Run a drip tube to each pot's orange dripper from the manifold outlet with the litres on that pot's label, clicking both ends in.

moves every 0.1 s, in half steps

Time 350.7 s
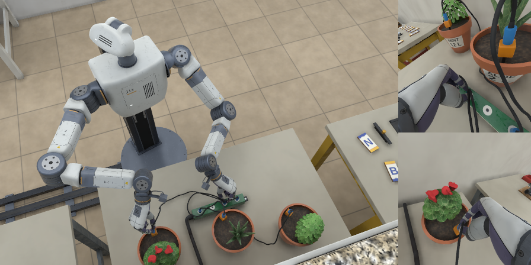C561 R450832322530594481448499414000t516537624i517554625m507544567r490542559l478541553e367778361 L525867362493594466402500520000t516464625i516443626m506457575r490460566l478461559e526842462

Rt501510497i502490497m500501498r500501498l500501498 Li500502499
Rt500509497i501491497m500500497r500501498
Rt500508498i501492497m500501497r500501498 L502516497t497498499
Rt500506498i501495498m500500499r500500499 L502524497i500502499
Rt500505499i501496499m500500501r500500501 L504534498t497497499
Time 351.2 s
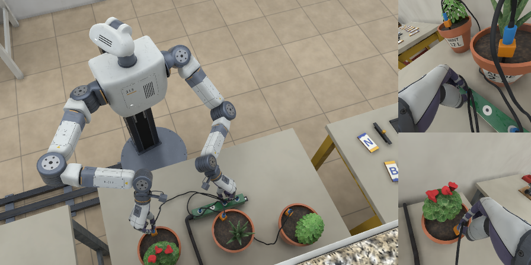C561 R450832322530594481448499414000t516537624i517554625m507545563r490543557l478541552e367778361 L525867362493594465402500520000t516464624i516443626m506457575r490460566l478461559e526842462

Rt500504499i500497499m500499502r500499502l501499501 L503542500
R502518497t499506498i500494498 L506546499
Rt499505499i500495498 L505546497
Rt499504499m500500501l500500501
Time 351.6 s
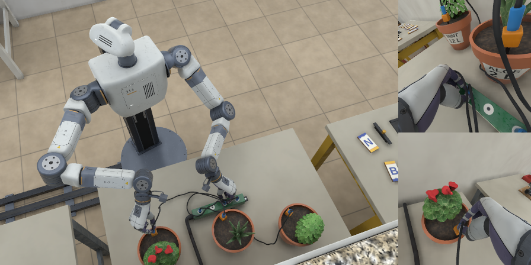C561 R450833322530594481448499414000t516538624i516555625m507544565r490542558l479540553e367778361 L526872362493594466402500520001t512465624i516442626m506457575r490460566l478461559e525844463

Rt500506499i501493498 L498506493t501495500i500504499
Rt500508497i501491497m500500499r500501499l500501499 L501504493
Rm500501498r500501498 L501488493t503495499i501505498
Rt500506498i501493498 L501476493i501506499
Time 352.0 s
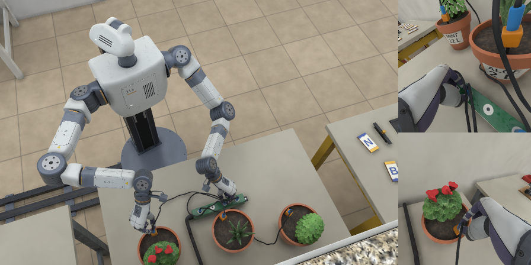C561 R450833322530594481448499415000t516537624i516554625m507544565r490542558l478541553e367778361 L526872362493594466402500520000t511464625i516441626m506457575r490460566l478461559e525844463

Ri501494498 L501476493t505494498
Rt500510497i502491497 Li501506499
Lt506494499i501506498
Rt500509497m500500499l500500499 L499496494
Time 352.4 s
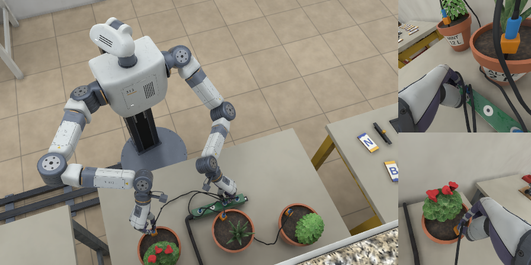C561 R450833322530594481448499414000t516537624i517554625m507545564r490543557l478541552e367778361 L526869362493594467402500520000t512464624i516442626m506457575r490460566l478461559e525843462

Ri501492497r500500499 Li501507498
Rt499509498 Lt506494498i501506498
R500518500 Lt506507498i500493498
R500520500t500510497i501490496 L499498494t506512498i499488497
